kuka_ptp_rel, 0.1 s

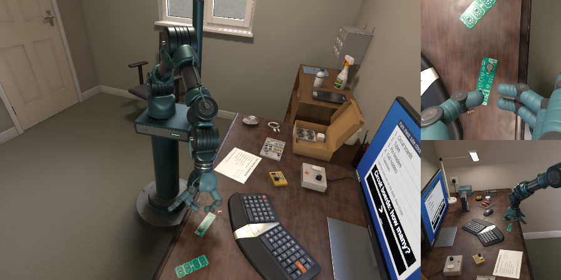R joints -35 47 86 8 29 125, 638 383 65, 33 8 -94, -7 -99 -11, 17, tips 0 -19 129, 35 97 134, 12 16 131, -12 16 131, -35 97 134. Camera 1129 476 699, -81 -13 -57, -21 98 6

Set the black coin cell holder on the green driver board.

PTP_REL {A1 -0.30, A2 -0.80, A3 1.89, A4 0.39, A5 -2.72, A6 0.40}
GRIP(17.3)
